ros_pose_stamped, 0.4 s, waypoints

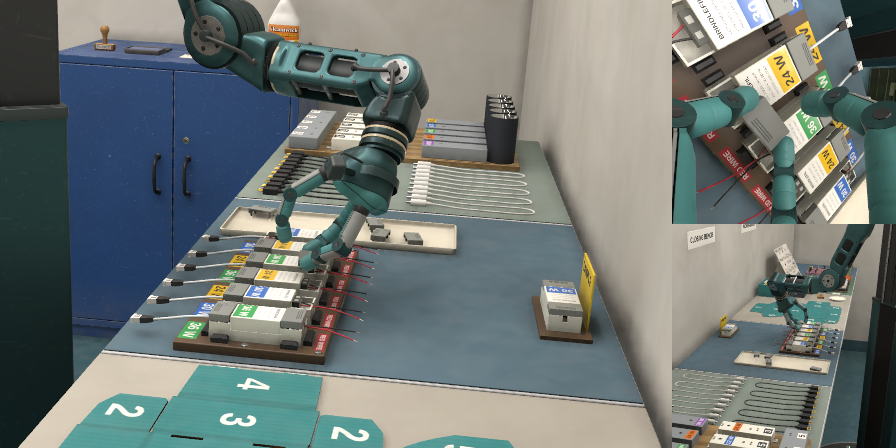R 176 -309 78, -54 31 -78, 11 95 30, 40, tips 0 -31 152, 20 12 150, -27 15 152. Base. Camera -401 -1351 462, 49 82 -28, 86 -50 5
pose: {position: {x: 0.1759, y: -0.3088, z: 0.0777}, orientation: {x: -0.010, y: -0.944, z: -0.160, w: 0.287}}
gripper: {position: 0.0402}
thumb: {thumb_x: 0.0000, thumb_y: -0.0307, thumb_z: 0.1522}
index: {index_x: 0.0205, index_y: 0.0118, index_z: 0.1503}
middle: {middle_x: -0.0268, middle_y: 0.0155, middle_z: 0.1518}
base: {forward: 0.0000, left: 0.0000, turn_left: 0.000}

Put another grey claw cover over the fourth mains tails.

pose: {position: {x: 0.1707, y: -0.3316, z: 0.0681}, orientation: {x: -0.057, y: -0.944, z: -0.178, w: 0.272}}
gripper: {position: 0.0256}
thumb: {thumb_x: 0.0000, thumb_y: -0.0249, thumb_z: 0.1501}
index: {index_x: 0.0197, index_y: 0.0113, index_z: 0.1495}
middle: {middle_x: -0.0202, middle_y: 0.0117, middle_z: 0.1499}
